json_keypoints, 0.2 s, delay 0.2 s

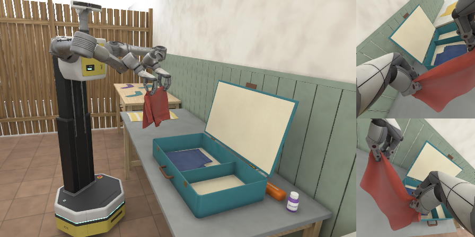R 577 11 389, 6 3 -100, 91 41 7, 3, tips 16 35 134, 26 54 136, 5 55 136, -11 51 130. L 578 188 388, 7 1 -100, -100 -4 -7, 2, tips 16 -34 134, 25 -52 135, 6 -53 136, -12 -53 133. Base. Camera 1326 -1230 685, -39 87 -30, 91 42 5
{"right": {"points": [569.6, 6.8, 508.8, 566.2, 5.7, 388.3, 587.5, 15.3, 389.9], "thumb": [16.0, 35.0, 134.3], "index": [25.6, 54.4, 135.8], "middle": [5.0, 54.7, 135.9], "ring": [-11.5, 51.0, 130.1]}, "left": {"points": [569.4, 186.3, 508.0, 567.0, 187.2, 387.5, 589.2, 188.0, 389.1], "thumb": [15.8, -33.9, 134.2], "index": [24.6, -51.8, 135.0], "middle": [6.4, -52.8, 135.9], "ring": [-11.8, -52.7, 132.6]}, "base": [0.0, 0.0, 0.000]}

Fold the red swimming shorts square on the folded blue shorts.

{"right": {"points": [569.9, 6.9, 509.0, 568.0, 6.4, 388.6, 586.2, 14.7, 389.9], "thumb": [23.0, 81.9, 110.1], "index": [17.5, 27.1, 121.3], "middle": [5.6, 39.3, 126.9], "ring": [-11.2, 46.7, 127.9]}, "left": {"points": [569.9, 186.8, 508.1, 568.3, 187.9, 387.7, 588.6, 188.6, 389.2], "thumb": [22.7, -80.3, 110.4], "index": [17.9, -27.3, 121.6], "middle": [5.0, -37.9, 127.2], "ring": [-11.6, -50.9, 131.7]}, "base": [32.5, -82.7, 0.096]}
